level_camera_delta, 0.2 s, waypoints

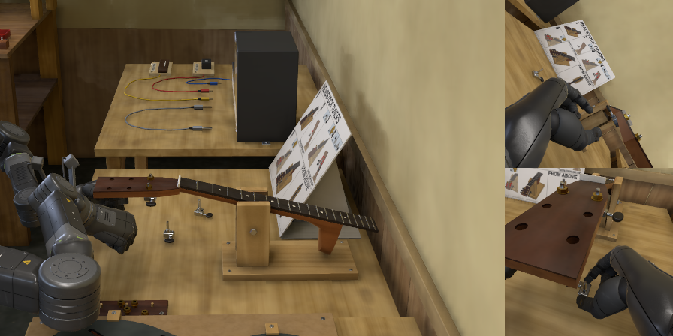R -266 787 1450, -2 85 53, 100 0 4, 12, tips 15 27 124, 15 63 126, 7 45 64, -10 42 57, -22 42 52. L -266 721 1552, 82 -18 -55, -56 0 -83, 14, tips 15 -26 125, 15 -67 126, 6 -43 74, -10 -40 66, -22 -39 60. Base. Camera 865, 1 39 92, 100 -2 0

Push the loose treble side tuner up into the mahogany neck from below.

R533453464500531500488t501510497i502490497m500500500r500500500l501500500 L494508441497491495499t500500500i500501499m500500500r500500500l500500500 B500500500
